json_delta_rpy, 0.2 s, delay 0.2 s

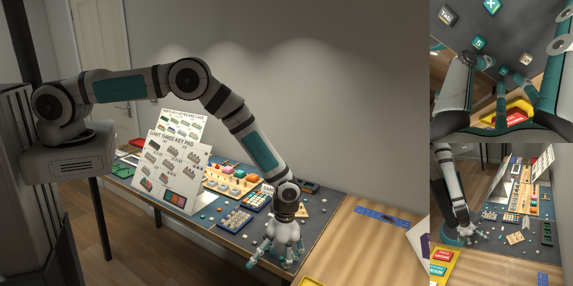R 634 -216 15, 0 0 -100, 42 -91 0, 41, tips 0 -29 146, 111 -36 131, 17 23 146, -17 23 146, -112 -36 130. Base. Camera 255 -787 644, 26 90 -34, 96 -29 -2

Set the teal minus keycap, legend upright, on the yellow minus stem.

{"arm": {"position": {"x": 0.4, "y": -0.4, "z": 2.4}, "grip": 0.16, "thumb": {"thumb_x": 0.0, "thumb_y": 7.1, "thumb_z": 0.0}, "middle": {"middle_x": -3.8, "middle_y": -6.1, "middle_z": 0.0}, "ring": {"ring_x": 3.8, "ring_y": -6.1, "ring_z": 0.0}}}
